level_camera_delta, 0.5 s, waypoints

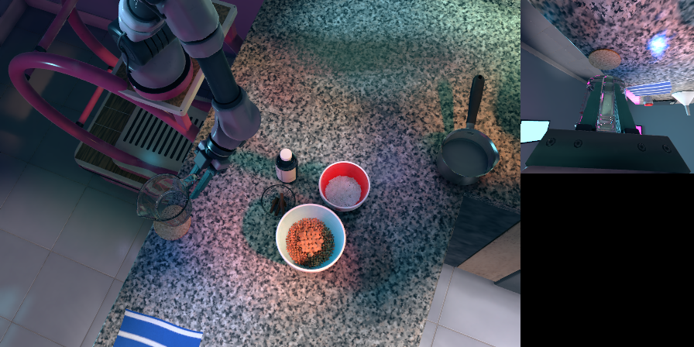R -262 1200 435, -55 72 -42, 60 -1 -80, 20. Camera 1327, -7 93 37, 100 8 0

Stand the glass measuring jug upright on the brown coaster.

R477570489499505502481
